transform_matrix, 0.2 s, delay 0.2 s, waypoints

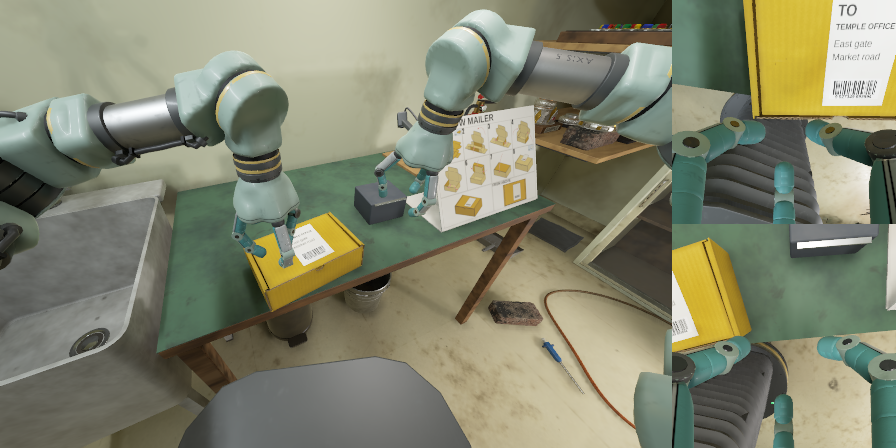R 499 -197 189, 18 9 -98, -31 -94 -14, 65, tips 0 -41 147, 35 20 147, -35 20 147. L 414 57 149, -1 1 -100, 83 -56 -1, 39, tips 0 29 144, 23 -13 144, -24 -13 144. Base. Head -7 39. Camera 111 -11 449, 77 -9 -63, -12 -99 0
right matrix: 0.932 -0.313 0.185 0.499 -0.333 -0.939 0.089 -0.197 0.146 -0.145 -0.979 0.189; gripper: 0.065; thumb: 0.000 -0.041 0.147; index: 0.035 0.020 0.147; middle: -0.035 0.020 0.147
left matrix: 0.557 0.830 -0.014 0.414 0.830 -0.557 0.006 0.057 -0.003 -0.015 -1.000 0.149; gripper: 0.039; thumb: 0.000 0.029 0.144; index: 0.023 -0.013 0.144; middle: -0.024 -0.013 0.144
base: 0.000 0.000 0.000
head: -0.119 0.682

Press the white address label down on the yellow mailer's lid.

right matrix: 0.932 -0.313 0.185 0.499 -0.333 -0.939 0.090 -0.196 0.146 -0.146 -0.979 0.189; index: 0.035 0.021 0.147
left matrix: 0.558 0.830 -0.006 0.453 0.830 -0.558 0.002 -0.013 -0.001 -0.006 -1.000 0.095; gripper: 0.050; thumb: 0.000 0.033 0.147; index: 0.029 -0.017 0.146; middle: -0.028 -0.017 0.146
base: 0.000 0.000 -0.001
